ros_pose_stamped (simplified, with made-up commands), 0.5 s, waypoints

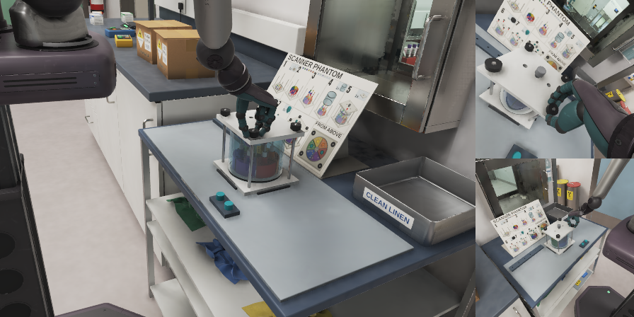R 464 -38 957, 5 2 -100, 99 15 5, 21, tips 16 26 124, 26 62 126, 7 63 126, -10 43 56, -22 42 51. Base. Camera 48 -814 1317, 39 81 -44, 91 -41 6
pose: {position: {x: 0.4641, y: -0.0377, z: 0.9574}, orientation: {x: 0.651, y: 0.759, z: 0.024, w: 0.015}}
gripper: {position: 0.0213}
thumb: {thumb_x: 0.0160, thumb_y: 0.0263, thumb_z: 0.1239}
index: {index_x: 0.0255, index_y: 0.0618, index_z: 0.1256}
middle: {middle_x: 0.0067, middle_y: 0.0634, middle_z: 0.1260}
ring: {ring_x: -0.0098, ring_y: 0.0425, ring_z: 0.0561}
little: {little_x: -0.0220, little_y: 0.0418, little_z: 0.0510}
base: {forward: 0.0000, left: 0.0000, turn_left: 0.000}

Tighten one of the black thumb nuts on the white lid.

pose: {position: {x: 0.4630, y: -0.0352, z: 0.9574}, orientation: {x: 0.649, y: 0.760, z: 0.024, w: 0.013}}
gripper: {position: 0.0377}
thumb: {thumb_x: 0.0150, thumb_y: 0.0206, thumb_z: 0.1248}
index: {index_x: 0.0249, index_y: 0.0736, index_z: 0.1251}
middle: {middle_x: 0.0062, middle_y: 0.0733, middle_z: 0.1249}
ring: {ring_x: -0.0098, ring_y: 0.0404, ring_z: 0.0639}
little: {little_x: -0.0217, little_y: 0.0398, little_z: 0.0572}
base: {forward: 0.0001, left: -0.0001, turn_left: 0.000}
